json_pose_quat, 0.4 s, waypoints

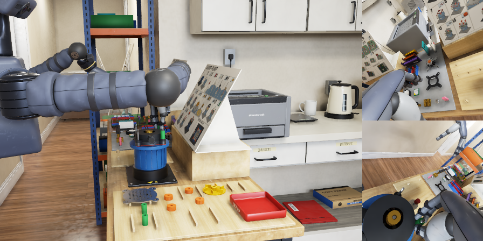R 528 -57 173, 0 0 -100, -9 100 0, 6, tips 15 35 124, 24 55 126, 6 57 125, -10 40 61, -21 39 55. L 471 305 240, 0 0 -100, -100 0 0, 96, tips 15 12 123, 21 -106 124, 4 -106 125, -13 -107 122, -28 -104 102. Base. Camera -62 -1149 446, 52 83 -20, 85 -53 -1
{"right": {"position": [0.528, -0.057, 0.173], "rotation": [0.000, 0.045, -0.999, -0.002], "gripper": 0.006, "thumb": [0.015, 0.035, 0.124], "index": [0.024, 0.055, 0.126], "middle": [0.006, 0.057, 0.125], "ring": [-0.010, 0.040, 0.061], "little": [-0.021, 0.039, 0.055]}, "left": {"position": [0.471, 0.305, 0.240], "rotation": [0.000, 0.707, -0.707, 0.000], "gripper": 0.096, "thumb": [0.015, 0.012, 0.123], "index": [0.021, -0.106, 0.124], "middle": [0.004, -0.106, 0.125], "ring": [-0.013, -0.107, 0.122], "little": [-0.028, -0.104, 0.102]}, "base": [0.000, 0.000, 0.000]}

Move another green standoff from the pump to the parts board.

{"right": {"position": [0.528, -0.057, 0.193], "rotation": [-0.001, 0.040, -0.999, 0.001], "gripper": 0.000, "thumb": [0.016, 0.043, 0.122], "index": [0.023, 0.050, 0.125], "middle": [0.006, 0.053, 0.123], "ring": [-0.010, 0.041, 0.058], "little": [-0.021, 0.040, 0.053]}}
